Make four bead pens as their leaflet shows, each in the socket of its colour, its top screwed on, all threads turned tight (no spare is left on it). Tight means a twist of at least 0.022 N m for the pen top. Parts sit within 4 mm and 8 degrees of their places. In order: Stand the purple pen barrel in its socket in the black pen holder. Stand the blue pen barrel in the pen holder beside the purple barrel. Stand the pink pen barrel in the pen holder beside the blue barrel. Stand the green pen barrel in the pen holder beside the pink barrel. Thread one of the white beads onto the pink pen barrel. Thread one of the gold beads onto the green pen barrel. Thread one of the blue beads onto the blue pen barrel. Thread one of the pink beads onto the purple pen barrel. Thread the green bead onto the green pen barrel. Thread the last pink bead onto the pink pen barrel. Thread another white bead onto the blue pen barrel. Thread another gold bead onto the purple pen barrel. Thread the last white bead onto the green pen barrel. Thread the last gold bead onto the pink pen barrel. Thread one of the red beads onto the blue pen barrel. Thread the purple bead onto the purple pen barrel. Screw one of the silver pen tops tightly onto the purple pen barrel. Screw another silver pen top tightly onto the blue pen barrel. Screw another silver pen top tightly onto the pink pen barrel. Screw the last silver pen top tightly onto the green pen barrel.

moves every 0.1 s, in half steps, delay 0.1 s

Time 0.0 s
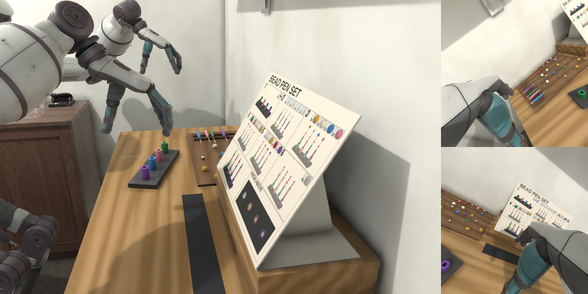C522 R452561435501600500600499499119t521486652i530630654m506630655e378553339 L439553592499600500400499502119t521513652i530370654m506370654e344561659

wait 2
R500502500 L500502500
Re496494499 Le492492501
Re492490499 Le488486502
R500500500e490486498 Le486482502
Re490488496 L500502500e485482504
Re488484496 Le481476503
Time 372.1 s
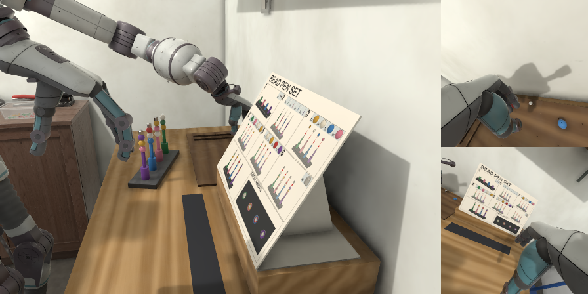C522 R446549373501600500600499499119t521486652i530630654m506630655e341475289 L521600521505600498447501415024t521464653i534420654m509420655e417524568

L554544505502442498500
L548540504501454496500
L532530503503470496500
L514516502
hold
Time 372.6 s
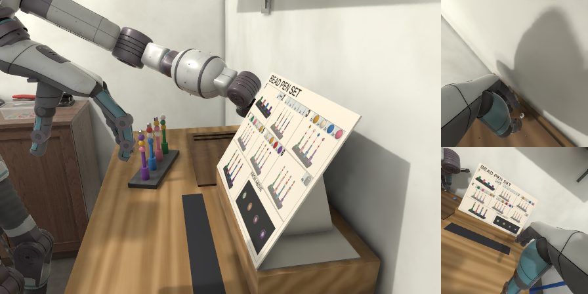C522 R446549372501600500600499499119t521486652i530630654m506630655e341475289 L533609522505600500484501401024t521464653i534420654m509420655e426527545

L500500502500500498500
hold
L502508500
L506522499
L506532499
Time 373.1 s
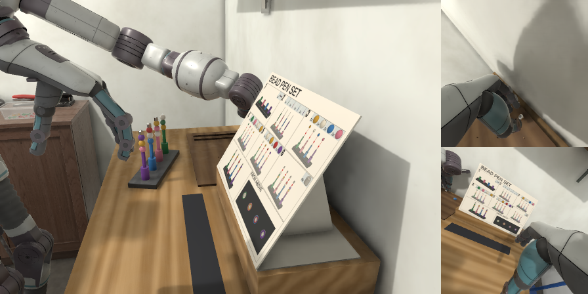C522 R446549373501600500600499499119t521486652i530630654m506630655e341475289 L534610522506600501485502401024t521464653i534420654m509420655e426528544

L504532501
L502522500500500498500
L500510500
hold
Lm501500500
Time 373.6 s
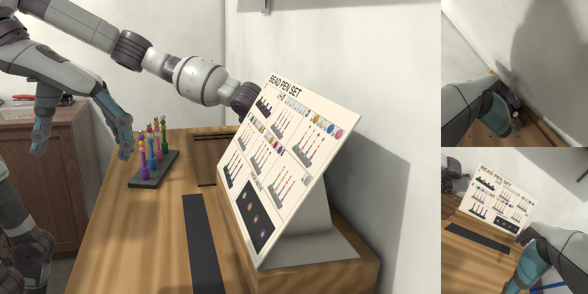C522 R446549373501600500600499499119t521486652i530630654m506630655e341475289 L534615522507600501485502401023t521464653i534420654m509420654e426529541

hold
Lt500498500i500502500m500503500
Lt500496500i500504500m500505500
Li500504500
Lt500496500i500504500m500505500
Lt500496500i500504500m500505500
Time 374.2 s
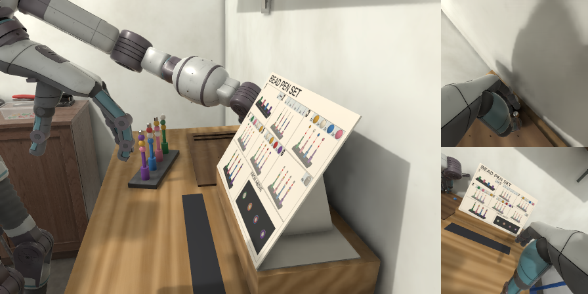C522 R446549373501600500600499499119t521486652i530630654m506630655e341475289 L534615522507600501485502401017t521461653i534424654m509425654e426529541

Lt500496500i500504500m500505500
L500504502t500495500i500505500m500505500
Lt500495500i500505500m500505500
Lt500494500i500505500m500505500
Lt500496500i500505500m500504500
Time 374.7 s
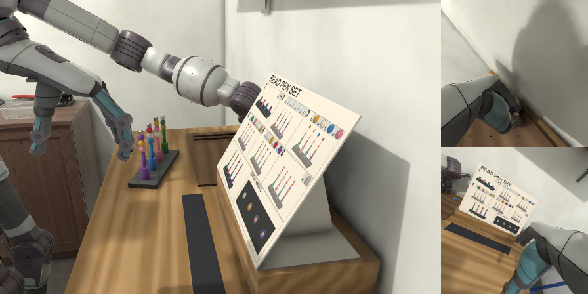C522 R446549373501600500600499499119t521486652i530630654m506630655e341475289 L534615522507600501485502401005t522457654i534430655m509432654e426529541

Lt500496498i499501499m500500499
Lt500492497i499502499m499501499
Lt501488496i499503498m499503498
Lt501490497
Li499505498
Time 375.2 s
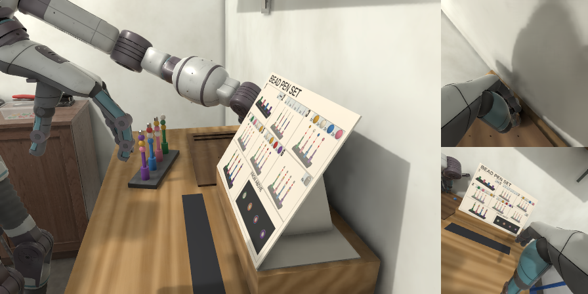C522 R446549373501600500600499499119t521486652i530630654m506630655e341475289 L534615522507600501485502401001t522454653i534431655m508434653e426529541

Li498506498
hold
hold
L498472500e503486519
L492444501500502500500e501478543
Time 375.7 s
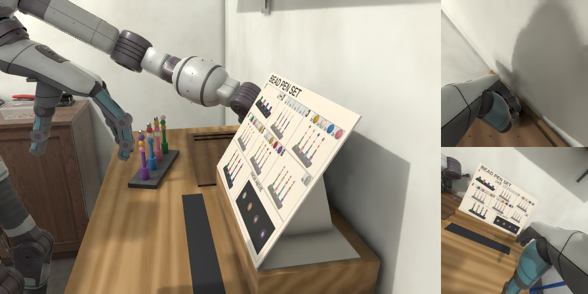C522 R446549373501600500600499499119t521486652i530630654m506630655e341475289 L534615522507600501485502401000t522454653i534430655m508435653e426529542

L467426505500506500500
L432436507499512504500
L408448507499516504500
L402452506499518504500e448494605
L395458507499518506500e447488599
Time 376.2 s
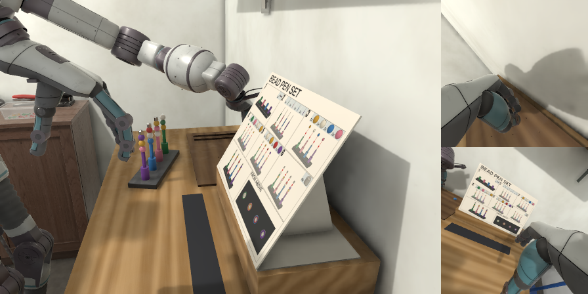C522 R446549373501600500600499499119t521486652i530630654m506630655e341475289 L520599523507600500476502403000t522453653i534430655m508435653e417526567

L395458507499520506500e447486591
L396458505499520506500e448486585
L396458505499518506500e449482577
L395460507499518506500t500493498i499507497m500501500e450480571
L397456507499518506500e448476568
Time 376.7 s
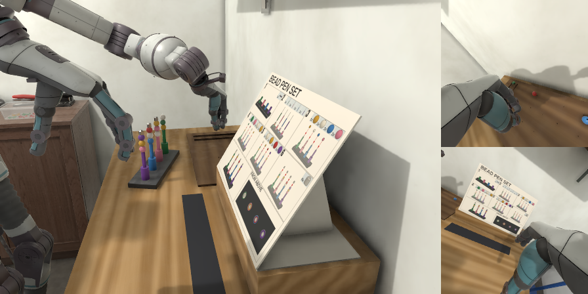C522 R446549373501600500600499499119t521486652i530630654m506630655e341475289 L493588524505600500459502409000t522453653i534430655m508435653e403522588

L393458507501520506500e449476565
L393458507501520506500t501493498i499503500m500502499e449474561
L396458505501518506500e450470557
L398458505499518506500e451468553
L400460506499518506500t501496499i500502499m500502499e451468549
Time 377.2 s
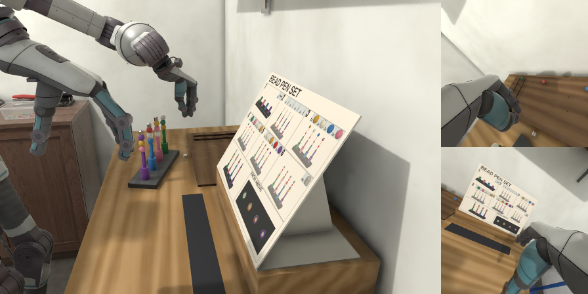C522 R446549373501600500600499499119t521486652i530630654m506630655e341475289 L466577526502600500444501417000t522449651i533435654m509436653e389515604

L406468507501516506500e454472543
L437492504501512504500
L467518503
L490524500t500502501i500498501m500499501
hold
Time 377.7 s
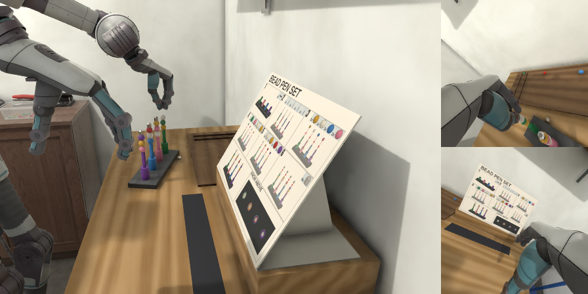C522 R446549373501600500600499499119t521486652i530630654m506630655e341475289 L449574527500600500436500423000t522449652i533435653m509436653e382512610

Li500499500
Lt500497499i500502499m500502499
Lt501493498i499504499m500504498
hold
L498502498t500498499i500501500m500501499
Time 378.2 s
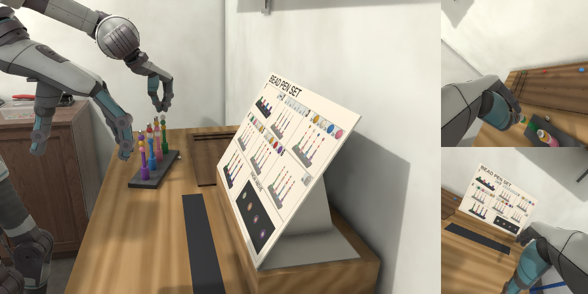C522 R446549373501600500600499499119t521486652i530630654m506630655e341475289 L449575527499600500436499423000t522448652i533435654m509436653e382512610

L499504496t500501500i500499500m500500501
L499506496
hold
Li500501500m500500499
Lt500496499i500502500m500502499
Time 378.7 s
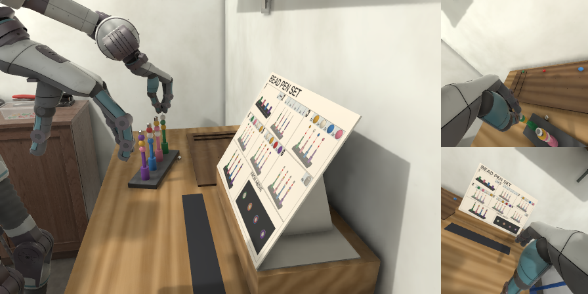C522 R446549373501600500600499499119t521486652i530630654m506630655e341475289 L449576527499600500436499423000t522450652i533434654m509436654e382513610

L499500504500510500500t501493498i499503499m500503498
L498498510500526500500t500497499i500501499m500501499
L497494518500540500500t500501500i500499500m499500500
L496492524500552500500i500500501m499500500
L496492526498558500500
